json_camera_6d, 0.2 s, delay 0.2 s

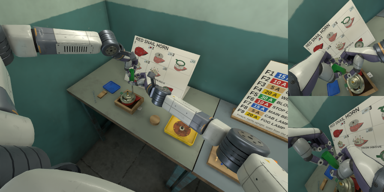R -62 -91 730, -88 -6 47, 38 -69 62, 23, tips 15 20 124, 15 73 125, 6 43 74, -10 41 66, -22 39 59. L -62 -122 702, -1 67 74, -59 60 -54, 13, tips 15 -26 124, 15 -61 126, 7 -45 63, -10 -42 56, -22 -42 51. Base. Head 24 48. Camera 646, 0 -67 -74
{"right": {"position": [-0.062, -0.091, 0.730], "rotation": [-0.285, -0.725, -0.627, 0.379, -0.687, 0.620], "gripper": 0.023, "thumb": [0.015, 0.020, 0.124], "index": [0.015, 0.073, 0.125], "middle": [0.006, 0.043, 0.074], "ring": [-0.010, 0.041, 0.066], "little": [-0.022, 0.039, 0.059]}, "left": {"position": [-0.062, -0.122, 0.702], "rotation": [0.809, 0.443, -0.387, -0.588, 0.598, -0.545], "gripper": 0.013, "thumb": [0.015, -0.026, 0.124], "index": [0.015, -0.061, 0.126], "middle": [0.007, -0.045, 0.063], "ring": [-0.010, -0.042, 0.056], "little": [-0.022, -0.042, 0.051]}, "base": [0.000, 0.000, 0.000], "head": [0.420, 0.838]}

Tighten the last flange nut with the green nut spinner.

{"right": {"position": [-0.062, -0.090, 0.729], "rotation": [-0.285, -0.725, -0.627, 0.379, -0.686, 0.621], "gripper": 0.023, "thumb": [0.015, 0.020, 0.124], "index": [0.015, 0.073, 0.125], "middle": [0.006, 0.043, 0.074], "ring": [-0.010, 0.041, 0.066], "little": [-0.022, 0.039, 0.059]}, "left": {"position": [-0.061, -0.122, 0.701], "rotation": [0.368, 0.693, -0.620, -0.930, 0.272, -0.247], "gripper": 0.000, "thumb": [0.016, -0.040, 0.121], "index": [0.017, -0.047, 0.120], "middle": [0.007, -0.045, 0.063], "ring": [-0.011, -0.042, 0.056], "little": [-0.022, -0.042, 0.051]}, "base": [0.000, 0.000, 0.000], "head": [0.418, 0.837]}
